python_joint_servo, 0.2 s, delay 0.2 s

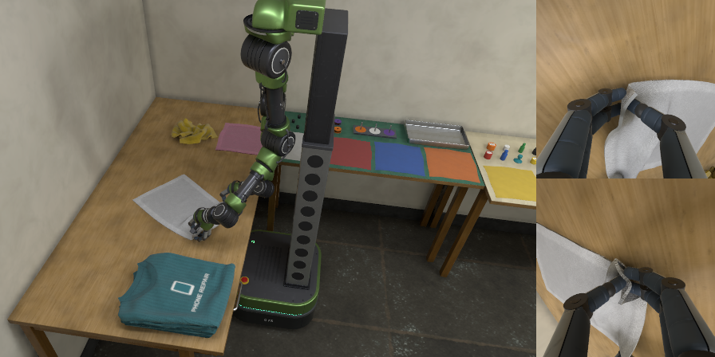R joints -91 19 29 -63 -87 -47, 237 129 790, 45 -12 -88, -85 23 -47, 0, tips 0 -7 142, 12 6 143, -12 8 144. L joints 56 -20 80 68 -66 64, 318 328 793, 33 -9 -94, 85 -41 34, 0, tips 0 6 143, 12 -7 145, -12 -7 144. Torso joints 807. Base. Camera -77 1452 2113, 8 -75 -65, -99 -14 5
right.servo_j([-1.584, 0.339, 0.511, -1.106, -1.511, -0.813])
right.gripper.move(0.000)
right.move_thumb(0.000, -0.007, 0.142)
right.move_index(0.012, 0.006, 0.143)
right.move_middle(-0.012, 0.008, 0.144)
left.servo_j([0.981, -0.344, 1.388, 1.182, -1.157, 1.111])
left.gripper.move(0.000)
left.move_thumb(0.000, 0.006, 0.143)
left.move_index(0.012, -0.007, 0.145)
left.move_middle(-0.012, -0.007, 0.144)
torso.move(0.807)
base.move(0.000, 0.000, 0.000)

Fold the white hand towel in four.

right.servo_j([-1.577, 0.325, 0.550, -1.097, -1.515, -0.830])
right.move_thumb(0.000, 0.008, 0.134)
right.move_index(0.012, -0.004, 0.139)
right.move_middle(-0.012, -0.005, 0.138)
left.servo_j([0.975, -0.340, 1.398, 1.169, -1.156, 1.134])
left.move_thumb(0.000, -0.011, 0.133)
left.move_index(0.012, 0.008, 0.138)
left.move_middle(-0.012, 0.006, 0.139)
